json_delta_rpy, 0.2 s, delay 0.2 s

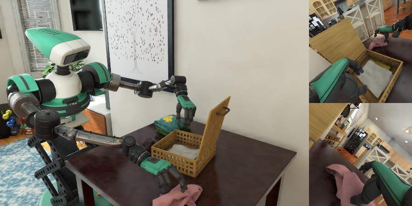R 835 -42 799, 51 2 -86, 86 6 51, 80, tips 15 -1 124, 24 94 126, 7 94 125, -10 40 66, -22 39 59. L 645 279 888, -2 -23 -97, -94 33 -6, 36, tips 15 -21 124, 24 -72 125, 7 -72 125, -10 -40 66, -22 -39 60. Camera 1264 -603 1352, -63 71 -32, 75 66 -3

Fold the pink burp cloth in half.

{"right": {"position": {"x": 0.4, "y": 0.2, "z": -2.1}}}
